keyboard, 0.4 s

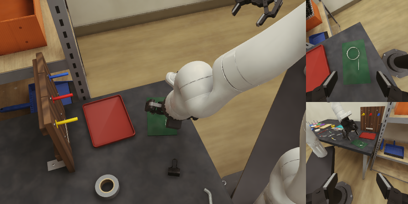R 298 569 806, -57 56 -60, -69 6 72, 85. L 40 685 507, -14 87 47, 98 20 -8, 85. Camera 1607, -1 78 63, 100 1 0

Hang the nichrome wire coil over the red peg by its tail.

L> a1 f2 w2 k2 l1 x40
